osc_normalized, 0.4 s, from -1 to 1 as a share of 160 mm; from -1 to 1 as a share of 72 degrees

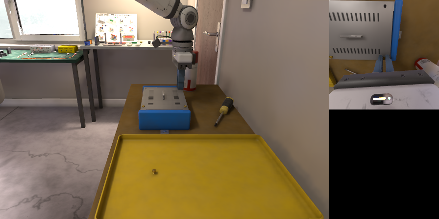R 558 538 73, -1 -1 -100, -45 89 0, 7. Camera 754 -218 332, -29 86 -41, 95 32 2

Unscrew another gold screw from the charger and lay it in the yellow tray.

[0.000, 0.000, 0.000, 0.006, 0.000, 0.478, 0.99]
